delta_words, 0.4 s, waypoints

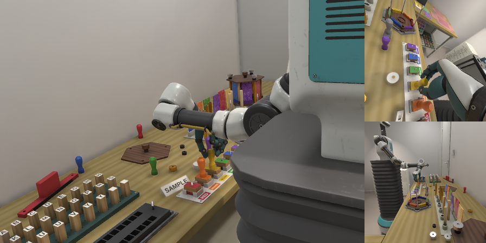R 43 462 1056, -1 100 0, 93 1 37, 20, tips 15 28 124, 24 63 126, 6 63 125, -10 43 56, -22 42 51. Base. Camera 546, -3 32 95, 99 10 0

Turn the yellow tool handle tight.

R right 2 up 1 near 2 ccw 52 open 13t500495500i499509499m500508500r500498508l501498506 B500500500
